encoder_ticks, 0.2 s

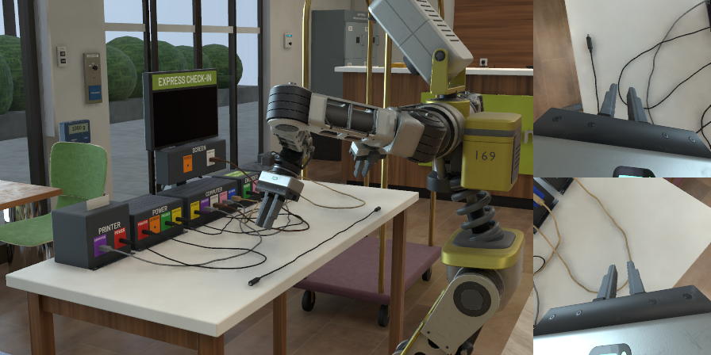R joints 90 88 -99 126 55 -79 85, 395 -431 101, 37 -34 -86, -68 -74 0, 19. L joints 110 43 -122 122 -105 91 -36, 404 258 99, 20 46 -87, 91 -40 0, 19. Torso joints 388. Base. Camera -296 1656 523, 44 -88 -20, -90 -44 0
3075,3052,922,3476,2668,1152,3018,19,3305,2535,654,3435,852,3080,1638,19,388,0,0,2048

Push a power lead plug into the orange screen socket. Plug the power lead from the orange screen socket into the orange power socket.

3066,3006,918,3525,2659,1055,3196,19,3323,2584,624,3456,841,3077,1644,19,389,0,0,2048
